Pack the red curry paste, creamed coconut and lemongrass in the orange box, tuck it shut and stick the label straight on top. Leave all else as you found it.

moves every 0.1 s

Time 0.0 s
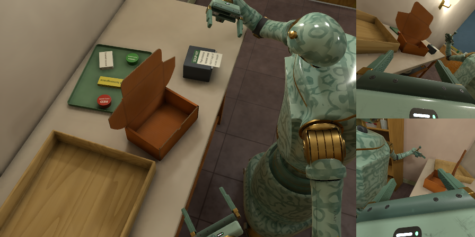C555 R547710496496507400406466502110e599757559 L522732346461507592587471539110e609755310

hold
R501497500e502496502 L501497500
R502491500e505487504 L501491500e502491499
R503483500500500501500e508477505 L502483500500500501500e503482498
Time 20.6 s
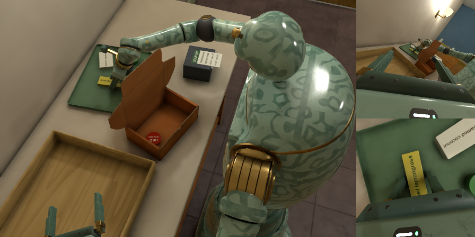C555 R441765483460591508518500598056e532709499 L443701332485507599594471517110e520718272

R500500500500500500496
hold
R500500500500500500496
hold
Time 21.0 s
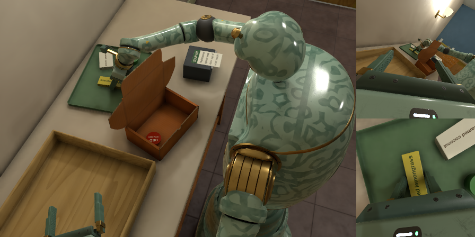C555 R441766483460591508518500598048e532709499 L443701332485507599594471517110e520718272

R501500500500500500496
hold
R501499500500500500496
hold
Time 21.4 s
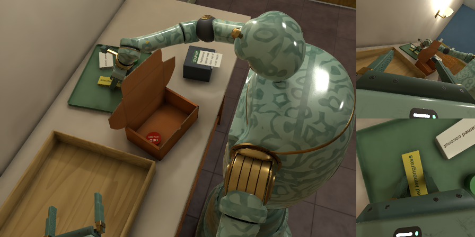C555 R441766483460591507518500598042e532709499 L443701332485507599594471517110e520718272

R500499500500500500496
hold
hold
R501499500500500500506
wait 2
R500500500
R500499500
R500494500
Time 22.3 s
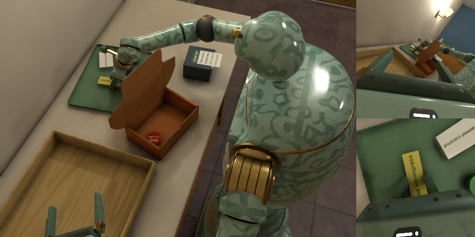C555 R441766483460591507518500598040e532709499 L443701332485507599594471517110e520718272

R501487500
R502475499499499501500
R504463498498498501500
R508452497497495502500
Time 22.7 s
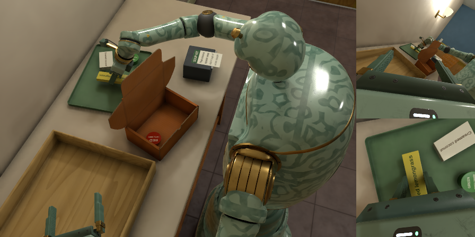C555 R441758482459591506517501598040e533704502 L443701332485507599594471517110e520718272

R511446495497493503500
R514442493496492503500
R515441491495491503500
R517440488495491503500
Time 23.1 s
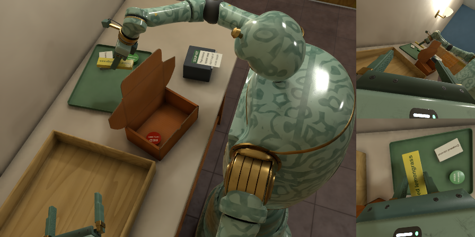C555 R446732480454589496506507600040e537694509 L443701332485507599594471517110e520718272

R518441485495491503500
R519442481495490503500
R520444479495490503500
R522446475495490503500e504483504
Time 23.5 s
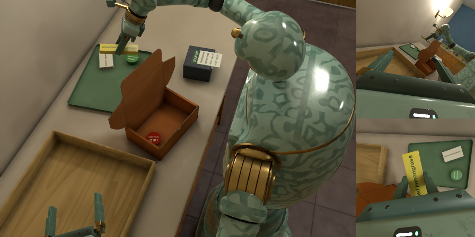C555 R453711473452586485494513599040e541685513 L443701332485507599594471517110e520718272

R524449472495490502500e499484500
R526453467496490502500
R528457462496490502500
R530464458497490501500
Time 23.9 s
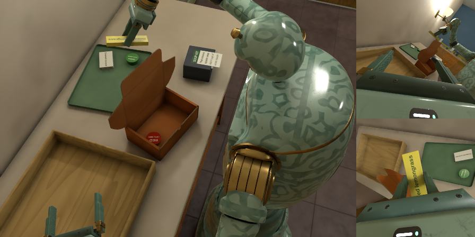C555 R464688459451583472478519596040e541678513 L443701332485507599594471517110e520718272

R532472455498490500500
R533485452499490500500
R533499451500491500500
R531515455501492499500
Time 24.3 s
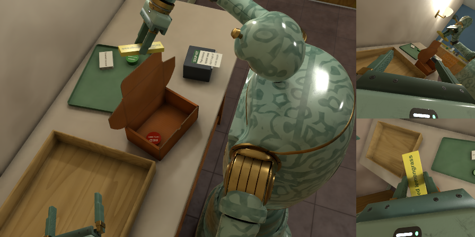C555 R478682439455582465465520592040e537674510 L443701332485507599594471517110e520718272

R528530462503494498500
R524543472505495498500
R520552481506497498500
R515557491506499498500
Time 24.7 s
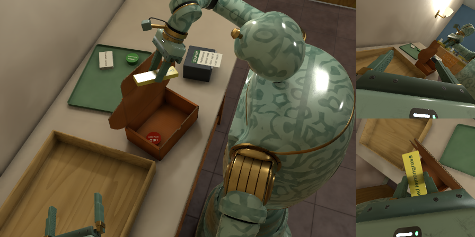C555 R488698427460586468459515590040e533680507 L443701332485507599594471517110e520718272

R510559499507500498500
R507559506507500498500
R505559511507500499500e509528505
R503556515507501499500e511527505
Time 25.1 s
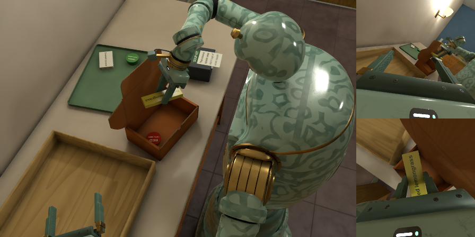C555 R491724428462589476459507591040e535691508 L443701332485507599594471517110e520718272

R501551516506502499500
R501538513505501499500
R501525509504501500500
R500511504
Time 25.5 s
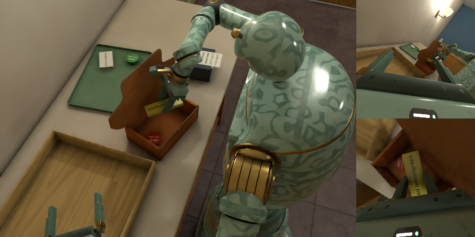C555 R492741434463591484461500592040e539699510 L443701332485507599594471517110e520718272

R500503501
hold
hold
R501505500
R501512500
